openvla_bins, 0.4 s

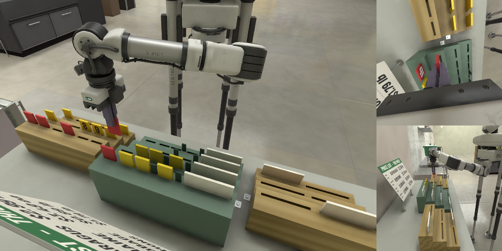R -216 -13 627, -3 77 64, 36 -59 73, 5. Base. Camera 623, 1 -77 -64

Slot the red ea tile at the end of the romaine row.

142 159 147 128 128 128 0 128 128 128
